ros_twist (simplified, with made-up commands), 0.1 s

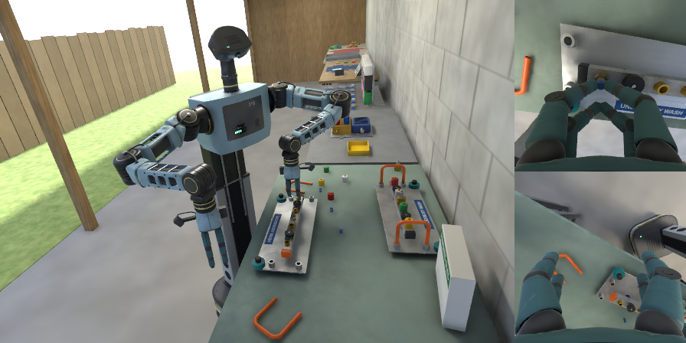R 459 -417 1030, 0 1 -100, -91 42 0, 112, tips 18 -65 131, 19 65 131, -19 65 131, -19 -65 131. L 300 61 935, 0 0 -100, 69 -72 0, 6, tips 19 12 130, 19 -10 130, -19 -5 130, -19 6 130. Base. Camera 1156 -749 1607, -73 54 -43, 64 76 -12

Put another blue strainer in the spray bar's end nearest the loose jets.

right_twist: {linear: {x: 0.000, y: 0.000, z: 0.000}, angular: {x: 0.00, y: 0.00, z: 0.00}}
right_gripper: {position: 0.112}
right_thumb: {thumb_x: 0.000, thumb_y: 0.000, thumb_z: 0.000}
right_index: {index_x: 0.000, index_y: 0.000, index_z: 0.000}
right_middle: {middle_x: 0.000, middle_y: 0.000, middle_z: 0.000}
right_ring: {ring_x: 0.000, ring_y: 0.000, ring_z: 0.000}
left_twist: {linear: {x: -0.001, y: 0.000, z: -0.020}, angular: {x: 0.00, y: 0.00, z: 0.00}}
left_gripper: {position: 0.000}
left_thumb: {thumb_x: 0.000, thumb_y: 0.031, thumb_z: 0.016}
left_index: {index_x: 0.000, index_y: -0.056, index_z: 0.035}
left_middle: {middle_x: 0.000, middle_y: -0.056, middle_z: 0.042}
left_ring: {ring_x: 0.000, ring_y: 0.048, ring_z: 0.031}
cmd_vel: {linear: {x: 0.000, y: 0.000}, angular: {z: 0.00}}
